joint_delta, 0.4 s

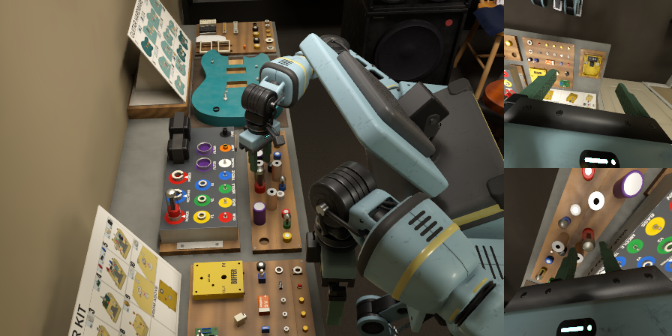R joints 128 61 -91 118 -85 92 -83, 452 -287 104, 0 0 -100, 64 77 0, 42. L joints 33 129 38 118 143 -98 46, 315 296 360, 0 0 -100, 0 100 0, 110. Torso joints 341. Base. Camera 404 811 1081, 5 -74 -67, -100 -5 -2

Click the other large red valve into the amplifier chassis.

R457498462497449448498500 L498499498504498503501500 T502 B500500500
